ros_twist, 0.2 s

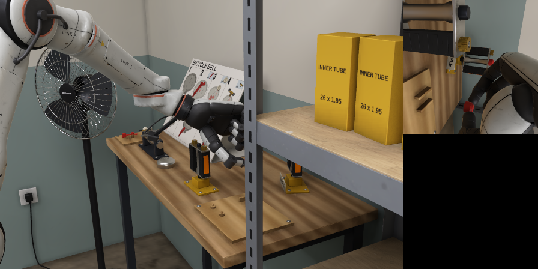R 708 -76 112, -8 -78 -62, 100 -9 -1, 5, tips 24 46 154, 26 83 156, 9 62 96, -14 58 86, -30 57 78. Camera -137 -647 506, 73 62 -30, 64 -77 -4

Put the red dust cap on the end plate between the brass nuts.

twist: {linear: {x: 0.026, y: 0.204, z: 0.113}, angular: {x: -0.01, y: -0.01, z: 0.18}}
gripper: {position: 0.000}
thumb: {thumb_x: 0.004, thumb_y: 0.007, thumb_z: -0.001}
index: {index_x: 0.000, index_y: 0.000, index_z: 0.000}
middle: {middle_x: 0.000, middle_y: 0.003, middle_z: -0.008}
ring: {ring_x: 0.000, ring_y: 0.002, ring_z: -0.009}
little: {little_x: -0.002, little_y: 0.005, little_z: -0.011}
